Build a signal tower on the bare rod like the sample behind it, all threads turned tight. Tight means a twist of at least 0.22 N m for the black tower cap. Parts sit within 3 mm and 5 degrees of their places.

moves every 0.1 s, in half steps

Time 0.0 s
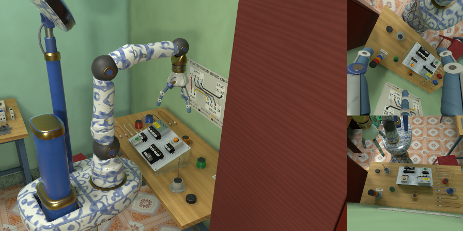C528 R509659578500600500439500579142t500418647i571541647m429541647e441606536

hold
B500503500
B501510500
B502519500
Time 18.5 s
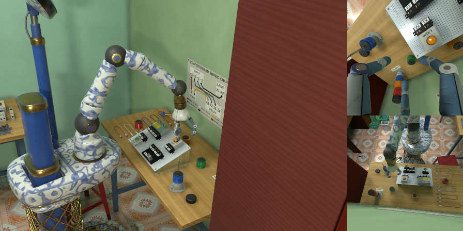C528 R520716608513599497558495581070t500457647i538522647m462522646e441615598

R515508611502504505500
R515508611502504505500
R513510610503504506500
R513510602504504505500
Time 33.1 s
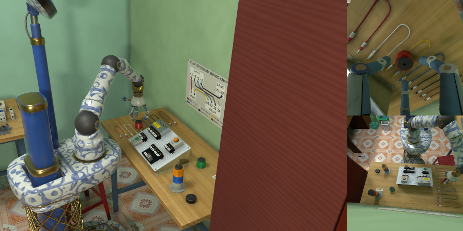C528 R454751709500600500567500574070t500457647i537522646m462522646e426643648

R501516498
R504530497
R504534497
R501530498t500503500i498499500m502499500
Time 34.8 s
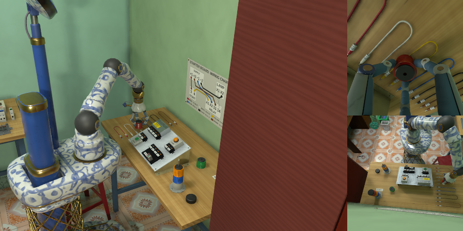C528 R454761709500600500567500574044t500469646i526515646m474515646e427648651

Ri480489491m519489491
hold
hold
R501480498
R502458496
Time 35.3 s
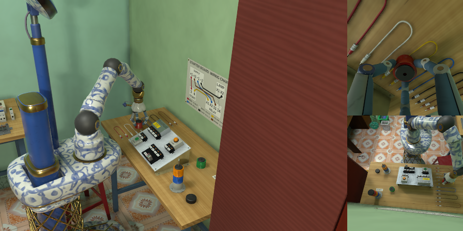C528 R454759709500600500567500574043t500470646i526514646m474515646e427647650

R504440493
R505430487
R509430480
R512438474e491462470
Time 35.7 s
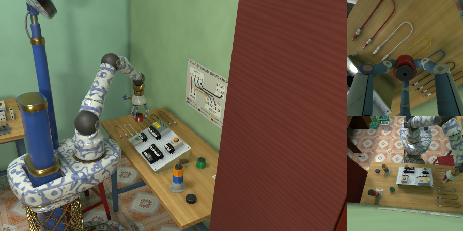C528 R456745706500600500567500575043t500470646i526514646m474515646e426638644

R514444469
R516450463
R519454456
R522458451
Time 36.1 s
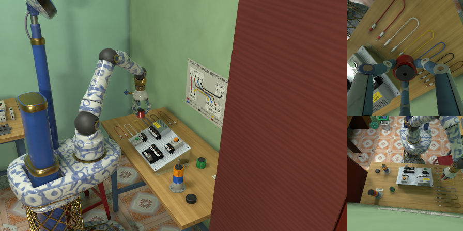C528 R458735699500600500567500574043t500470646i526514646m474515646e425630637

R526464444
R528470436
R535474423
R538476414
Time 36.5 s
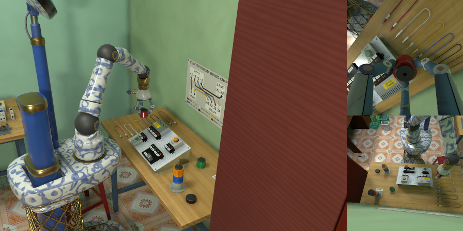C528 R465728684500600500567500575043t500470646i526514646m474515646e426622626

R542476407i480490491m518488491
R544476403
R545476401
R543476400
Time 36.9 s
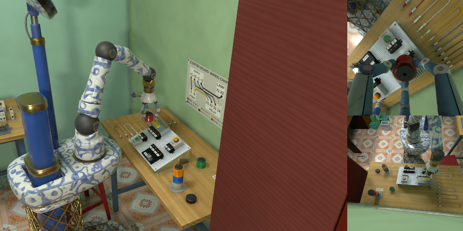C528 R474722663500600501567499575043t500470646i525515646m474515646e427615613

R545476401
R545476401
R545476401
R543476400
